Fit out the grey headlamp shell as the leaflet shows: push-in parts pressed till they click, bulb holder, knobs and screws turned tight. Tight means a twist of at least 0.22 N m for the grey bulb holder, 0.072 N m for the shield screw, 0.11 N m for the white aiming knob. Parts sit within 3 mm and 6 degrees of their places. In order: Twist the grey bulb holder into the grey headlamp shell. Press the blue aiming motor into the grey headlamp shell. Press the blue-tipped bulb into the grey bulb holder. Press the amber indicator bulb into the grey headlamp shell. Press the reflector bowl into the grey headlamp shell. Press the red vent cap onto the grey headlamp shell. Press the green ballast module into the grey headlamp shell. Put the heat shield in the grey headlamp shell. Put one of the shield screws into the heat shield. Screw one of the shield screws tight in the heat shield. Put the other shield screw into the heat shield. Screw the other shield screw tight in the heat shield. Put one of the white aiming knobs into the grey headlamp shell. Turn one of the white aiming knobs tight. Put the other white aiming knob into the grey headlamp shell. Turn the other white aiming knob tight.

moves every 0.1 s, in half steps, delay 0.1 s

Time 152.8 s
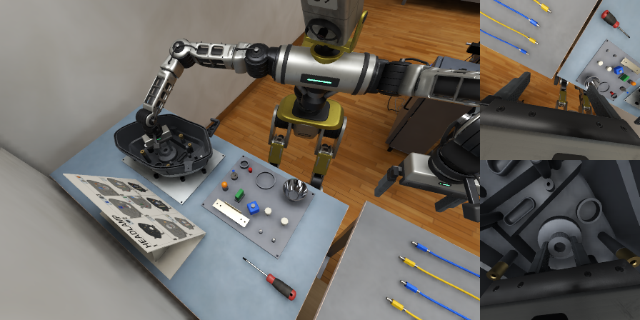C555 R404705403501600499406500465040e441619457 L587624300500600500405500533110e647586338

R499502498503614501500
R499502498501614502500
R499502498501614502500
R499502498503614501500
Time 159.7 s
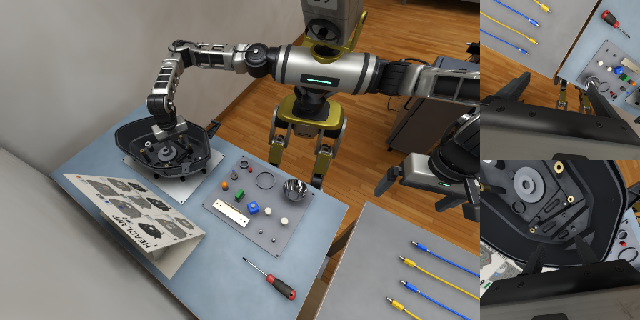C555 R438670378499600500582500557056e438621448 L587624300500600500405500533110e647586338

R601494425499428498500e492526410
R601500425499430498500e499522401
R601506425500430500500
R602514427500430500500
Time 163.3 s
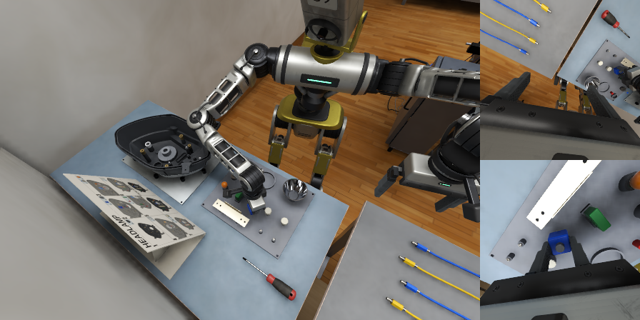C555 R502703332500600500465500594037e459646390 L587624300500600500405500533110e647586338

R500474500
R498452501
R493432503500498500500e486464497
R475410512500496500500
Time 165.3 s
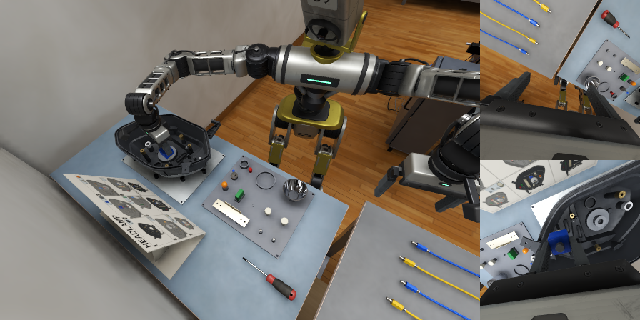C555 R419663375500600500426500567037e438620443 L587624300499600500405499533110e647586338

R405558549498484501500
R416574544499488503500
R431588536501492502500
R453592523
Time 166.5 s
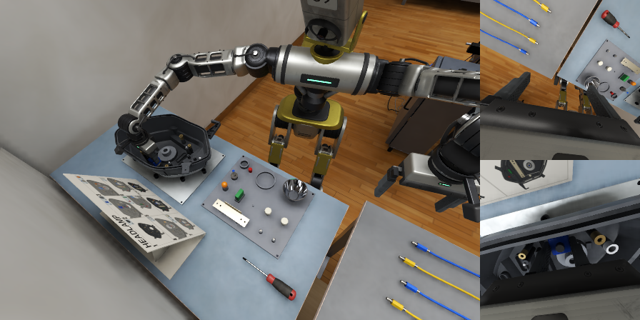C555 R397695386499600500419500559037e438625444 L587624300500600500405500533110e647586338

hold
R500500500
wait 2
R500502500500502500500
R498506501500504500500
R496510501500506500500
R496510501500506500500
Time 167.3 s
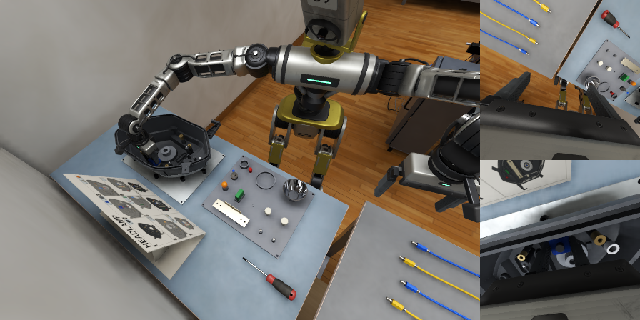C555 R396696386499600500421500561037e438626444 L587624300500600500405500533110e647586338

R498510501500504500500
R498510501
R500510500
R500510500
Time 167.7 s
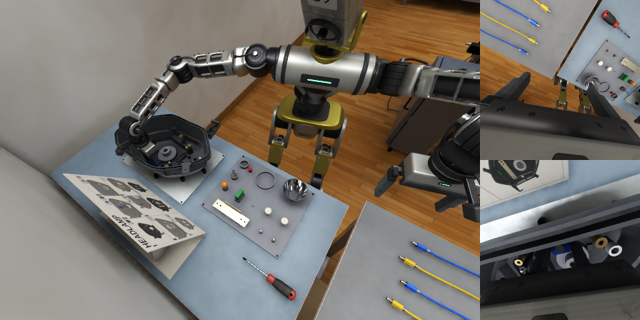C555 R396698386499600500422500562037e438626443 L587624300500600500405500533110e647586338

R500510500
R500510500
R502510499
R500510500
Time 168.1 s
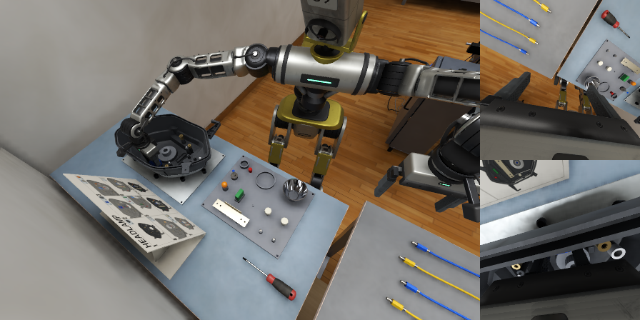C555 R396701386499600500422500562037e438627443 L587624300500600500405500533110e647586338

R500510500
R500516500e497498493
R500520500
R497502499
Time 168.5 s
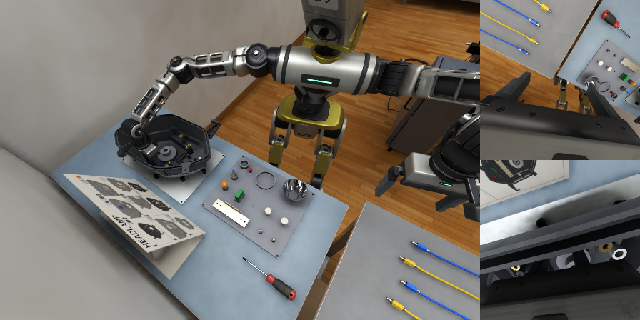C555 R396701386499600499422500563037e438626442 L588624301499600500405499533110e647587338

R500502500
hold
R500500500
hold
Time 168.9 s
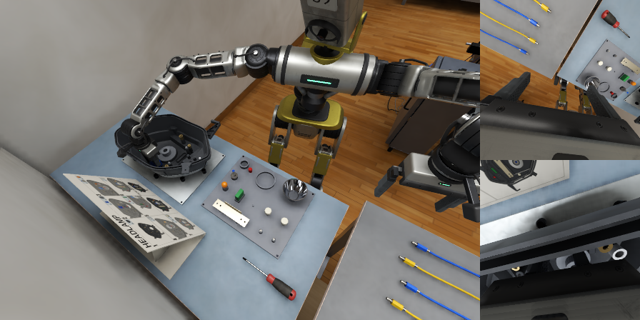C555 R396701386499600500422500562037e438626442 L587624300500600500405500533110e647587338

hold
R500498500
R500496500
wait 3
R500496500500500500510
R500496500500500500509
hold
hold
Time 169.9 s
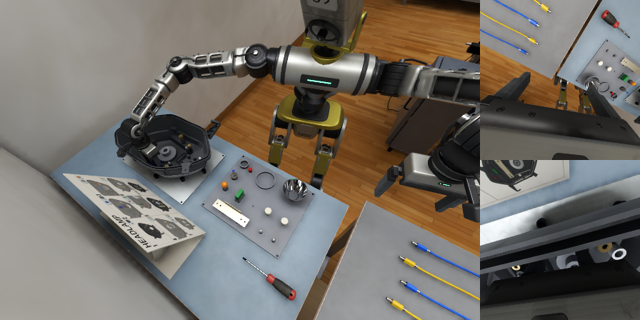C555 R396700386499600499422500562046e438626442 L587623300500600500405500533110e647587338

hold
hold
R502490499
R502476499
R506454500
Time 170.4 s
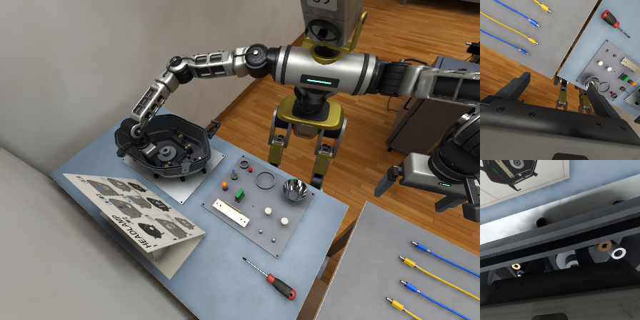C555 R396699386499600499422500562046e438625443 L587624300500600500405500533110e647587338

R518436497
R548426491501498497500
R578424486501494497500
R598434482500490500500
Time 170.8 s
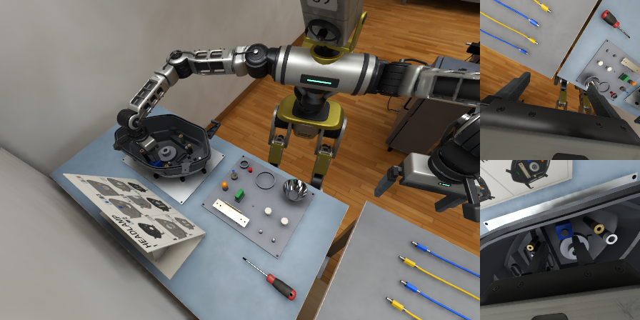C555 R404685385500600500421500561046e439621449 L587624300500600500405500533110e647587338

R610448480500486500484
R617462479501484497500
R618470479501484497500
R620476478501482497500
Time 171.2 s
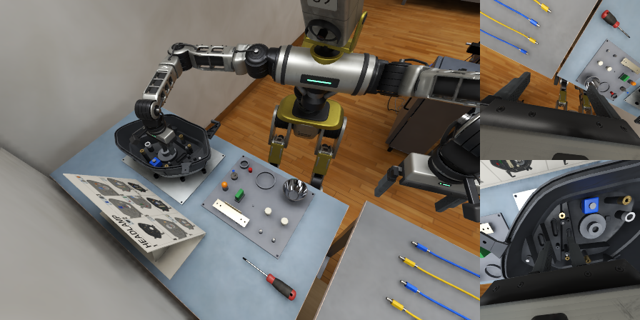C555 R428674381499600500415500553030e439619452 L587624300500600500405500533110e647587338

R622480477501482497500
R624486476501482497500
R626492476501482497500
R624498476501482497500
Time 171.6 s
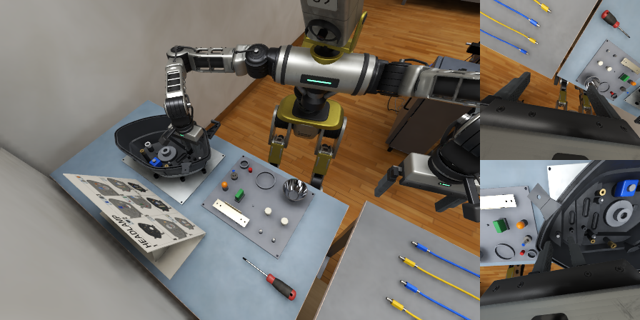C555 R455670376500600500409500541030e438622444 L587624300500600500405500533110e647587338

R618508479500484500500
R600542481500486500500
R580578485501490497500
R550590491501494497500
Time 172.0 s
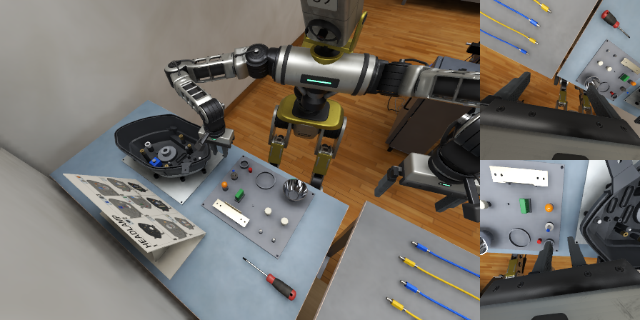C555 R478676371499600500405499530030e438629429 L587624300500600500405500533110e647587338

R525584497e506524487
R508562499
R502540499
R501524502
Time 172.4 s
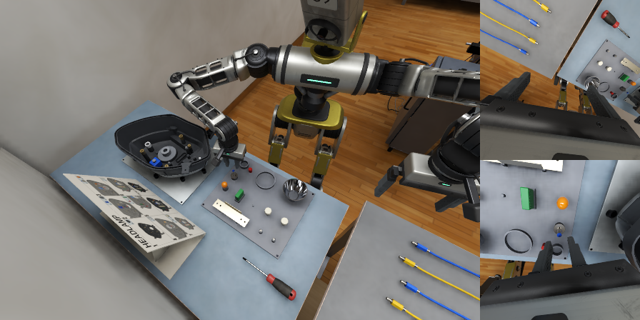C555 R483692370500600501404500528030e439634427 L587623300500600500405500533110e647586338

R500514500
R500506500
hold
hold
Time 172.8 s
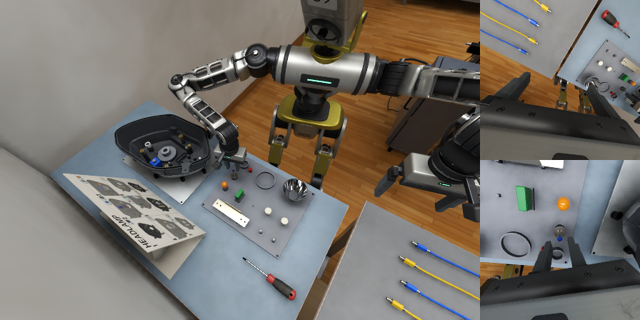C555 R484694370500600501404500528030e440634427 L587624300500600500405500533110e647587338

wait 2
R499500498500480500500
R499500498500460500500
R499502498500464500500
R499502498500476500500
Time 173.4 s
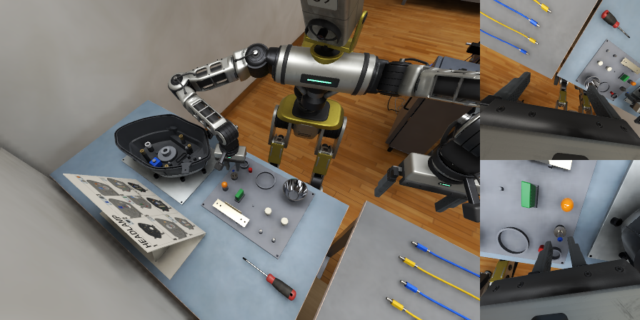C555 R484694370500600501401500510030e440634427 L587624300500600500405500533110e647587338

R499500498500486500500
hold
hold
hold
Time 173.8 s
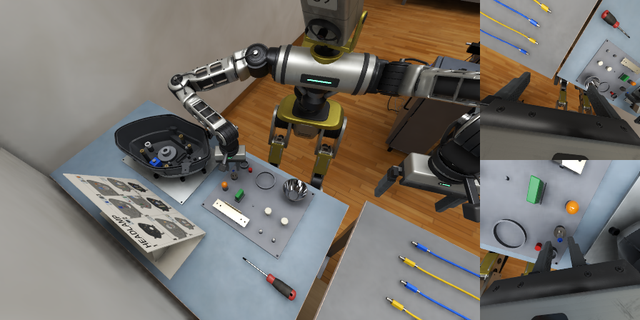C555 R483695370500600501400500502030e440634427 L587624300500600500405500533110e647587338

hold
R501522502
R501544502
R501550502
R500544500
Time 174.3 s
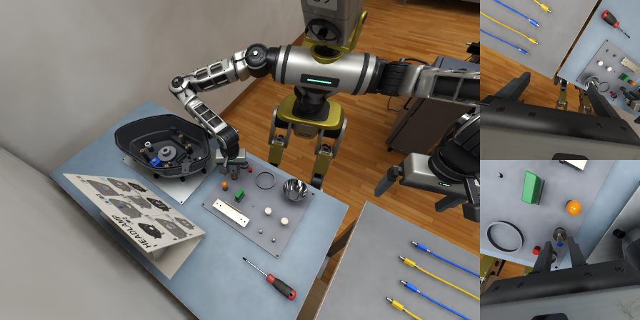C555 R484702370500600501400500502030e440637427 L587624300500600500405500533110e647587338

R500532500
R500520500
hold
R500502500
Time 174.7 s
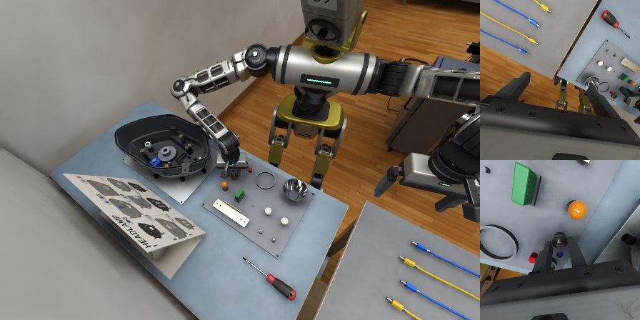C555 R483707370500600501400500502030e441639426 L587624300500600500405500533110e647587338

R500500500500500500470
hold
hold
hold
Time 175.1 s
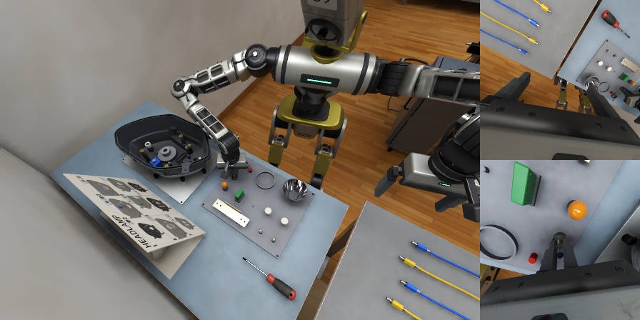C555 R483707370500600501400500502012e441639426 L587624300500600500405500533110e647587338

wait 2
R500490500
R500476500
R500452500
R498430501
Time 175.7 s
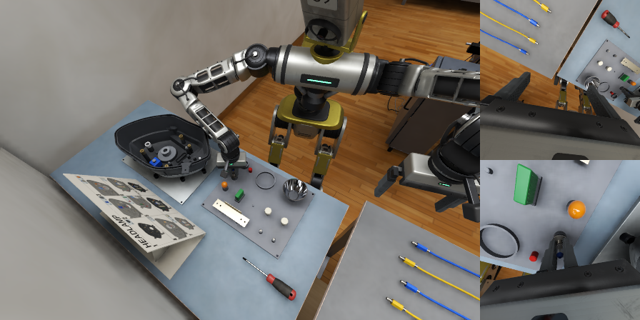C555 R483703370500600501400500502012e440637427 L587624300500600500405500533110e647587338

R491404504
R481388507500498500500
R467384513500496500500
R452390519502494499500
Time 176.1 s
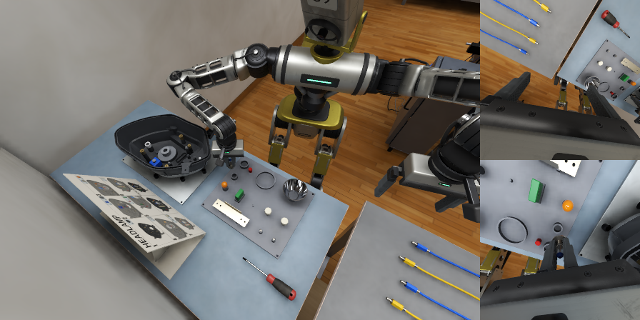C555 R480681371500600500400500501012e438628431 L587624300500600500405500533110e647587338

R434404529502494499500
R417420535500494500500
R400448542500492500500
R391474546502492499500
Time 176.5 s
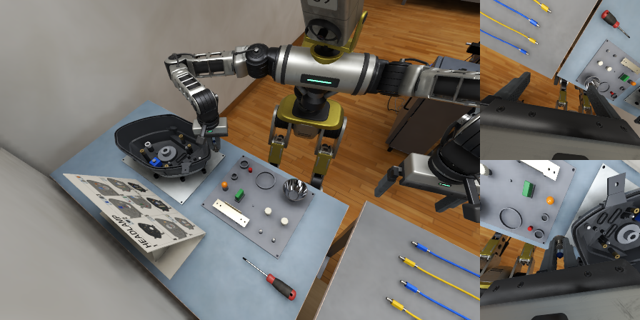C555 R465662378500600500400500496012e438620446 L587624300500600500405499533110e647587338

R387496547502494499500
R387510547500494500500
R387522547499492503500
R387530547499492503500
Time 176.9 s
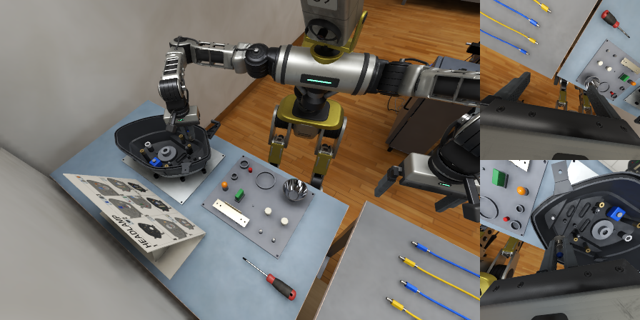C555 R440661388501600500400501491012e442614461 L587624300499600500405499533110e647587338

R391540546500492500500e509498527
R397550543500492500500
R403564539
R415578534501496502500
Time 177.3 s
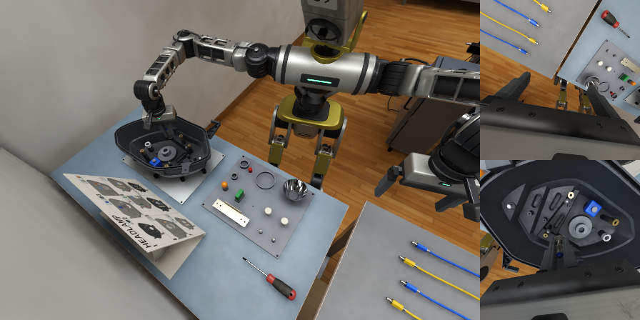C555 R416671398501600500401501485012e444614465 L587623300499600500405500533110e647586338

R439582524
R463580515
R483562507
R496540500
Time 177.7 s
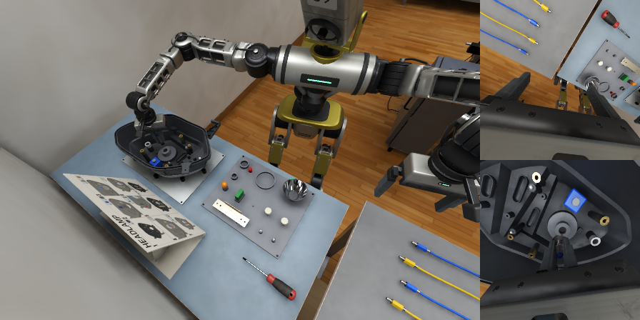C555 R404688404501600501401501484012e442615461 L587624300500600500405500533110e647586338

R499524498
R500514500
R502506499
hold
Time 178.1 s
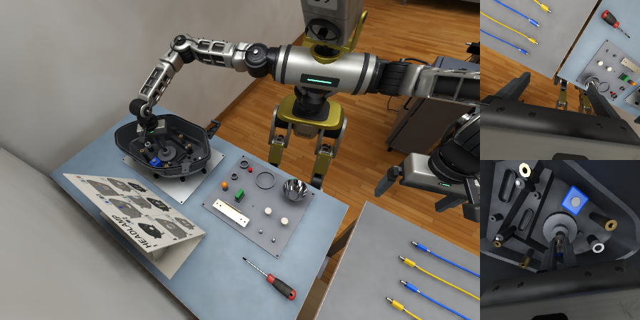C555 R404693404500600501401500484012e442616461 L587624300500600500405500533110e647586338

hold
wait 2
R499502498
R499508498
R499510498
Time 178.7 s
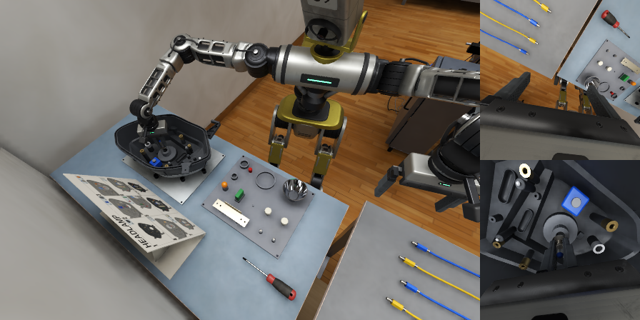C555 R404694403500600500401500484012e442616460 L587624300500600500405500533110e647586338

R500510500
R500510500
R500512500
R500512500
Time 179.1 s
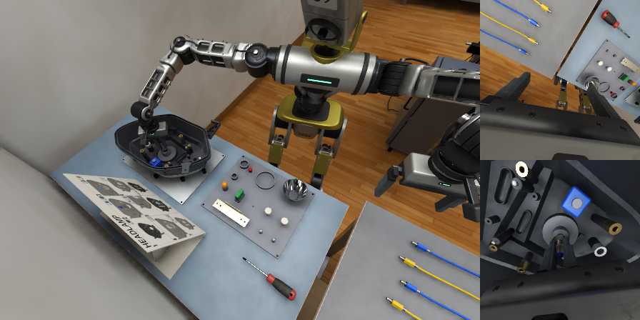C555 R404696403500600501401501484012e441617459 L587624300500600500405500533110e647586338

R500510500
R500510500
R500512500
R500514500
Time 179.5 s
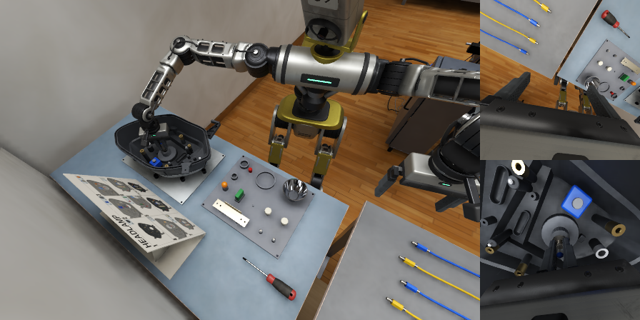C555 R404698403500600500401500484012e441617459 L588623300499600500405499533110e647586338

R501518497
R501512497
R500510500
R500512500
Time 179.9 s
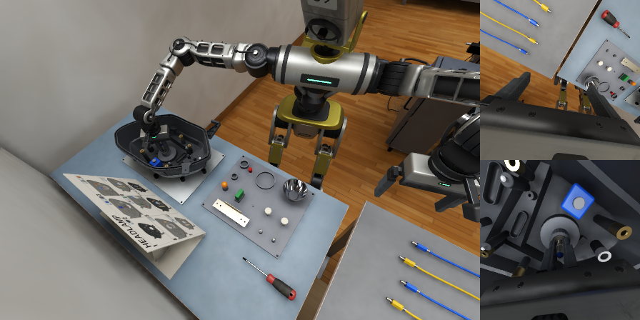C555 R404700403500600500401500484012e441618458 L588624300499600500405499533110e647586338

R500516500
R500520500
R500524500
R500528500
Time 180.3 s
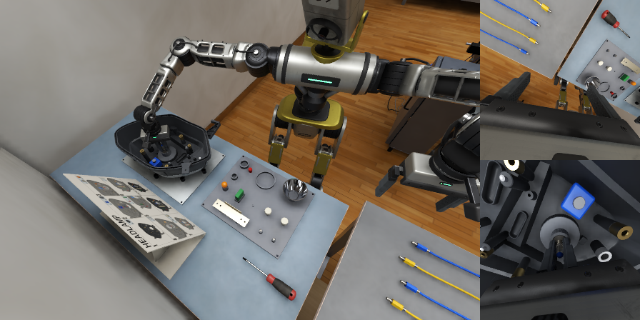C555 R404701403500600500401500484013e441618458 L588624301499600500405499533110e647586338

R497504499
hold
R499504498
hold
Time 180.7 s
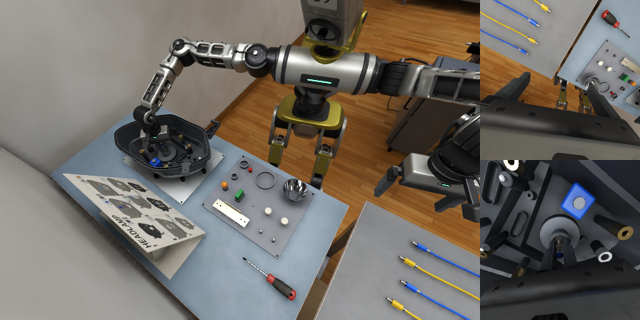C555 R404701403500600500401500484012e441618458 L588624300500600500405500533110e647587338

hold
hold
R502502499
R502500499
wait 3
R502500499500500500511
hold
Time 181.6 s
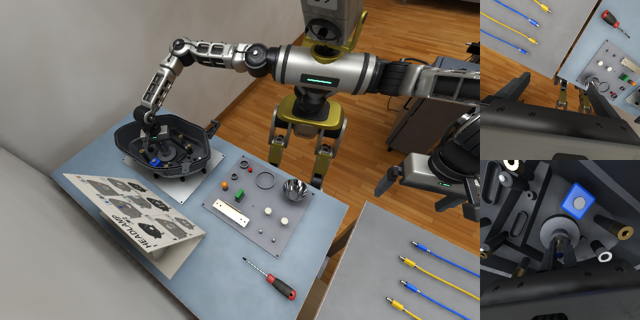C555 R404701403500600500401500484015e441618458 L587623300500600500405500533110e647586338

hold
hold
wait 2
R500488500
R500472500
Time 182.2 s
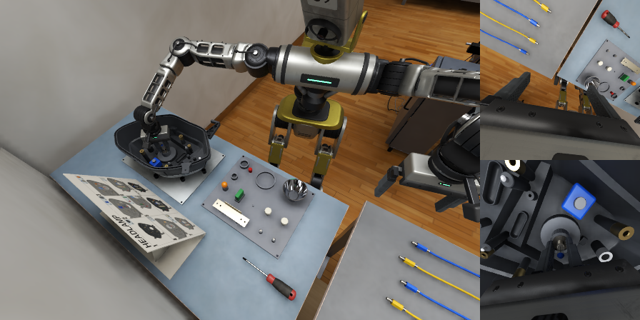C555 R404700403500600500401500484023e441617458 L587624300500600500405500533110e647586338

R500444500
R504420499
R520402486
R541394473500498500500
